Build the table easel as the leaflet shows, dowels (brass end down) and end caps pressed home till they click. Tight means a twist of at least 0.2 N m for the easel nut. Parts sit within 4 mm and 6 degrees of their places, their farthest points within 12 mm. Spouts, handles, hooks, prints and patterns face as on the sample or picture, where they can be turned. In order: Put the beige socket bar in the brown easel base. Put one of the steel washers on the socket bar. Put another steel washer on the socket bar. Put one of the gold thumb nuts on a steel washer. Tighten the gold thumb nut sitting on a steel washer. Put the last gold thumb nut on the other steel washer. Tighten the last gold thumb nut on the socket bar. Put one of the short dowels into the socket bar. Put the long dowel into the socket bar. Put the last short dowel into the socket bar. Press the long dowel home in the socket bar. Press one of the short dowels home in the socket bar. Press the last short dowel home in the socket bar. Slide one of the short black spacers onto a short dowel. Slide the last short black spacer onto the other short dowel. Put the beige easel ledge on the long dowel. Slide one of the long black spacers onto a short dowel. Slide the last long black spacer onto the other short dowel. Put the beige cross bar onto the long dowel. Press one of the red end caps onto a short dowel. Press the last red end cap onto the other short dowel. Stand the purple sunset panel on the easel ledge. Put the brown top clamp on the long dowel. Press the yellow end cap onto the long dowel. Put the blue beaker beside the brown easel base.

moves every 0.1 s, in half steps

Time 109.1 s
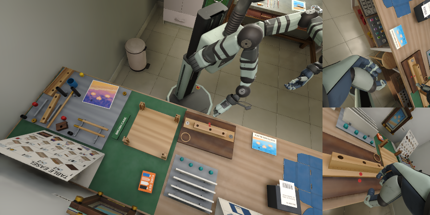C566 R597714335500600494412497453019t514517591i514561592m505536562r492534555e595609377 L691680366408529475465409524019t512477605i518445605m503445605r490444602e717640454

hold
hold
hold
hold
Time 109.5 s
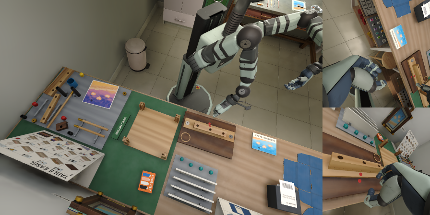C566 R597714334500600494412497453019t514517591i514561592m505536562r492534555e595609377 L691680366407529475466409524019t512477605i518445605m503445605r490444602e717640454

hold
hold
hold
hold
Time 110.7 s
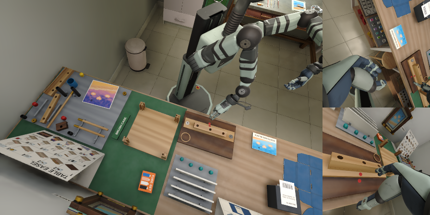C566 R597714335500600494412497453081t513490603i520586605m505587606r492534555e595609377 L691680366407529475465409524019t512477605i518445605m503445605r490444602e717640454

hold
hold
R496500500t500502501i500499500
R483498494500502500500t500508501i500496501m500497500
R466496487t500511501i500493501m500493500
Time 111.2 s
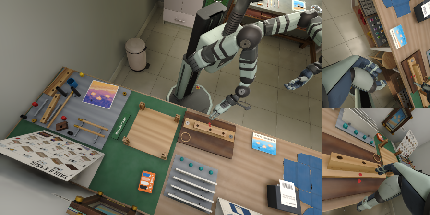C566 R596714334500600494412497453081t513491604i520587605m505589606r492534555e595609377 L691680366407529475465409524019t512477605i518445605m503445605r490444602e717640454

R442492473500504500500t500511501i500491501m500490500
R420492463501508498500t500508500i500489500m500489500
R406492459501510498500i500489500m500489500
R403490458500508500500t500504499i500490500m500489500
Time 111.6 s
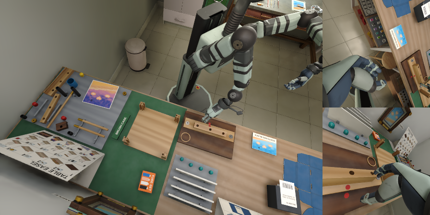C566 R581712327500600495409498458059t513503605i520575606m505576606r492534555e586607372 L691680366407529475465409524019t512477605i518445605m503445605r490444602e717640454

R404488456500508500500t500506500i500490500m500488500
R404488456500508500500t500509500i500496500m500495500
R404490456500510500500t500509500i500496500m500495500
R405490457502510501500t500500499
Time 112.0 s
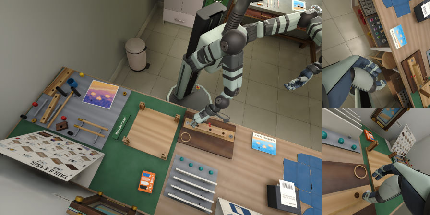C566 R561710317500600495407499463043t513511605i520567606m505567606r492534555e574606366 L691680366407529475465409524019t512477605i518445605m503445605r490444602e717640454

R406490459502508501500t500503499i500494499m500494499r500500498
R404490465500508500500t500501500i500498500m500498500r500500501
R402492484500508500500t500501500r500500501
R402494503500510500500t500505500i500498500m500498500r500501500
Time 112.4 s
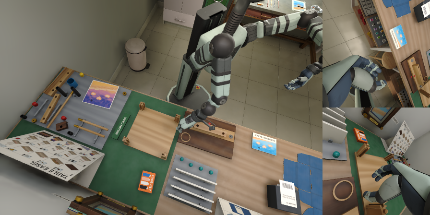C566 R541708310500600497405499469038t513513604i520563606m505563605r492534555e563607363 L691680366407529475465409524019t512477605i518445605m504445605r490444602e717640454

R403496524500510500500t500502500i500501500m500501500r500500501e455498508
R403500539500510500500r500500501e481494513
R400500545500510500500i500501500r500500501e504494511
R400498545500510500500e513498501
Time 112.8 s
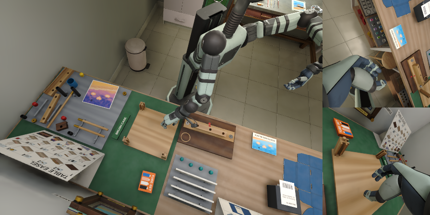C566 R520708317500600497403500476036t513515604i520564605m505564605r492534556e557606365 L691680366407529475465409524019t512477605i518445605m504445605r490444602e717640454

R401498543500510500500e510502492
R400500545502510501500e506508483
R399500544502508501500e500514476
R399498544500510500500e494520469
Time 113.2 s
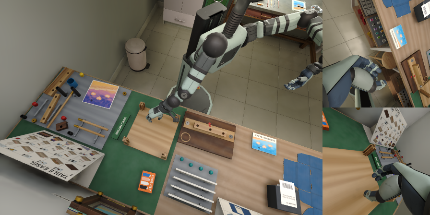C566 R499708325500600498401500483036t513515604i520563605m505564605r492534556e558607362 L691680366407529475465409524019t512477605i518445605m503445605r490444602e717640454

R399498544500510500500e489526462
R401498543500510500500e469526466
R401498543500510500500e455526473
R400498545500510500500e446526480
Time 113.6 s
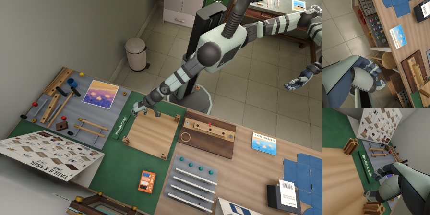C566 R478708334500600498401500490036t513515604i520563605m505564605r492534556e551612356 L691680366407529475465409524019t512477605i518445605m503445605r490444602e717640454

R401500547502510501500e444532479
R406502547502510501500e442532482
R421510556500508500500e445528490
R442518570500508500500e452530489
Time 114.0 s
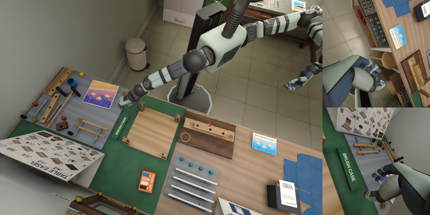C566 R460708342500600499400500496036t513515604i520563605m505564605r492534556e539619353 L691680366407529475465409524019t512477605i518445605m504445605r490444602e717640454

R458526582499508502500e456528495
R469530587499508502500e459530494
R475532592500508500500e457536493
R475532594502508501500e455546488
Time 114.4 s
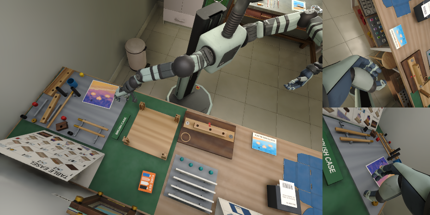C566 R451715362500600499400500502036t513515604i520563605m505564605r492534556e529625352 L691680366407529475465409524019t512477605i518445605m503445605r490444602e717640453

R475532589500508500500e450548495
R475530583500508500500e452552495
R481522566500506500500e461542500
R489514543
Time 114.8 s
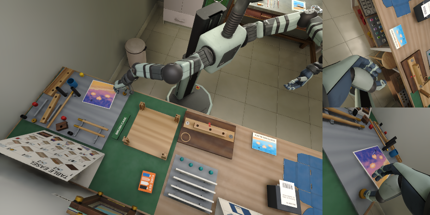C566 R446721377500600500400500507036t513515604i520563605m505564605r492534556e519635351 L690680366408529475465409524019t512477605i518445605m503445605r490444602e717640453

R496506523500502500500
hold
hold
hold
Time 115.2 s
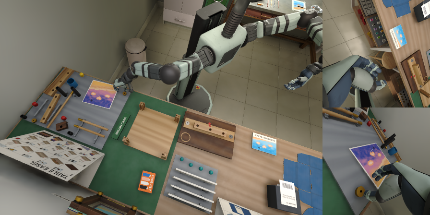C566 R445722381500600500400500509036t513515604i520563605m505564605r492534556e518637351 L691680366407529475465409524019t512477605i518445605m504445605r490444602e717640453

hold
hold
hold
R503498503
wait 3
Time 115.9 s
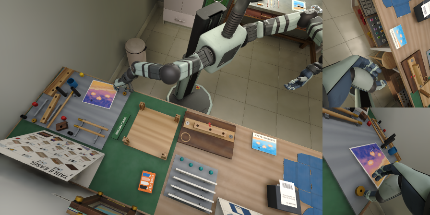C566 R445722381500600500400500509036t513515604i520563605m505564605r492534556e518637351 L691680366408529475465409524019t512477605i518445605m503445605r490444602e717640453

R502508505
R504520506
R508536506499500502500
R510544507
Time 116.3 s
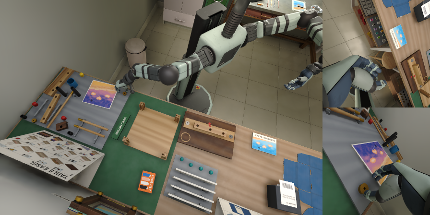C566 R447728382500600500400500509036t513515604i520563605m505564605r492534556e516638351 L691680366408529475465409524019t512477605i518445605m504445605r490444602e717640453

R508542506
R505534504
R501522503
R499512502
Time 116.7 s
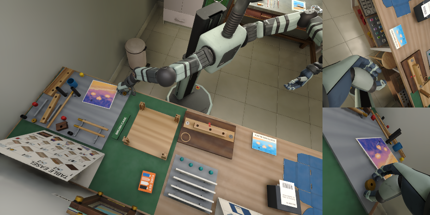C566 R447734382500600500400500509036t513515604i520563605m505564605r492534556e514642352 L690680366408529475465409524019t512477605i518445605m503445605r490444602e717640453

R499506502
R501502503
hold
Rt500502500i500498500m500498500
Rt500505500i500495500m500495500
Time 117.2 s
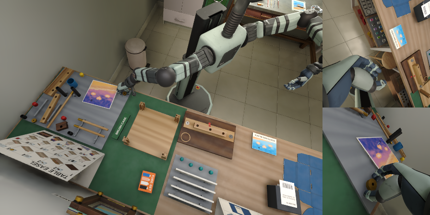C566 R447735382500600500400500509035t513516604i520562605m505563605r492534556e514642352 L691680366408529475465409524019t512477605i518445605m504445605r490444602e717640453

Ri500495500m500495500
Rt500505500i500495500m500495500
Rt500504500i500494500m500495500
Rt500504500i500495500m500495500
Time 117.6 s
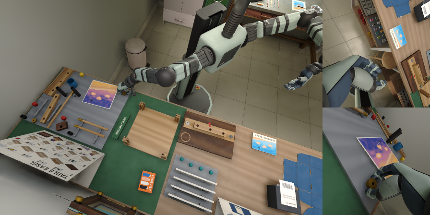C566 R447735382500600500400500509023t513521605i520556606m505557605r492534556e514642352 L691680366408529475465409524019t512477605i518445605m504445605r490444602e717640453

Rt500504500i500494500m500495500
Rt500499500i500499500m500495500
Rm500494500
Rt500508498i499495498m500498498r500500499
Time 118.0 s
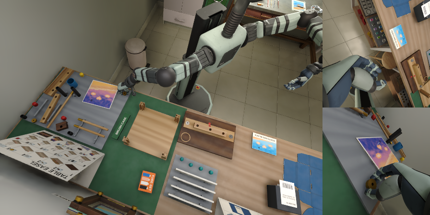C566 R447735382499600500400500509022t513519605i520555606m505552606r492534556e514642352 L691680366408529475465409524019t512477605i518445605m503445605r490444602e717640453

Rt501516496i499492498m500496498r500500497
Rt501514497i499494498m500499498
Rt501513497m500496499
R501496503t501513497i499493498m500495498r500500498
R501492503i499492498r500500498
